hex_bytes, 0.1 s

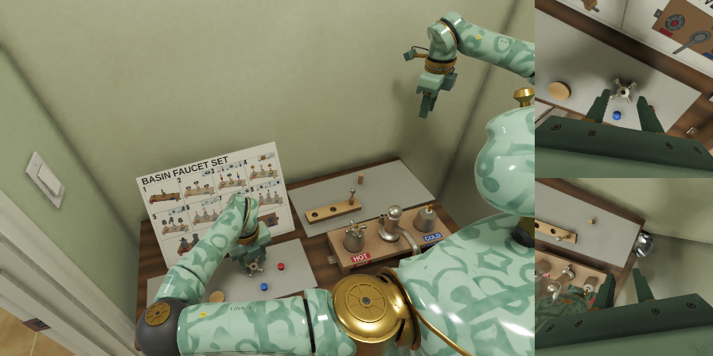R 388 535 771, 1 100 0, 65 -1 76, 32. L -119 771 470, 0 100 0, 90 0 44, 48. Base. Camera 1675, -7 70 71, 99 10 0

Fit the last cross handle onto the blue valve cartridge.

800800800800800800B6A7FF80180C800800800909800800800
